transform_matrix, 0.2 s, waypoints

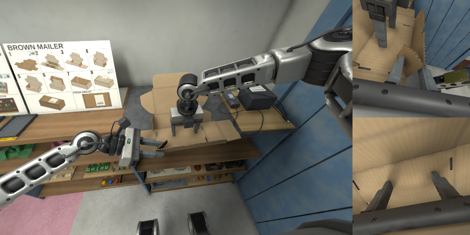R 420 -84 835, 1 0 -100, 3 -100 0, 80. L 341 20 855, 3 -89 -45, -100 -4 0, 30. Base. Camera 119 -10 1235, 69 -9 -72, -13 -99 0
right matrix: 0.999 0.032 0.013 0.420 0.032 -0.999 0.001 -0.084 0.013 0.000 -1.000 0.835; gripper: 0.080
left matrix: 0.019 -0.999 0.033 0.341 -0.453 -0.038 -0.891 0.020 0.891 0.002 -0.454 0.855; gripper: 0.030
base: 0.000 0.000 0.000

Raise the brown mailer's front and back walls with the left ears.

right matrix: 0.999 0.043 0.002 0.416 0.043 -0.999 0.001 -0.086 0.002 -0.001 -1.000 0.824
left matrix: 0.021 -0.999 0.035 0.350 -0.453 -0.040 -0.891 0.019 0.891 0.003 -0.453 0.857; gripper: 0.020
